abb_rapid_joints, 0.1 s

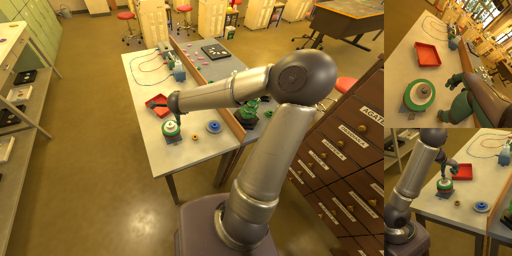R joints 25 31 58 112 -80 44 89, 528 135 163, 0 0 -100, 99 -15 0, 58, tips 15 10 124, 24 83 125, 6 83 125, -10 41 66, -22 39 60. Torso joints 614. Camera 16 144 733, 61 -8 -79, -13 -99 0
MoveAbsJ [25.4,30.7,58.1,112.0,-79.5,43.7,89.4], vmax, fine, tool0;
g_MoveTo 57.8;
Set_thumb [14.9,10.3,124.4];
Set_index [23.8,83.1,125.5];
Set_middle [5.9,83.0,125.0];
Set_ring [-10.0,40.5,66.1];
Set_little [-21.7,39.2,59.5];
Set_torso [614.5];

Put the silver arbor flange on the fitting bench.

MoveAbsJ [15.2,36.9,54.6,106.5,-82.9,47.8,92.8], vmax, fine, tool0;
g_MoveTo 57.7;
Set_thumb [14.5,10.1,124.5];
Set_index [23.8,83.3,125.5];
Set_little [-21.5,39.3,59.7];
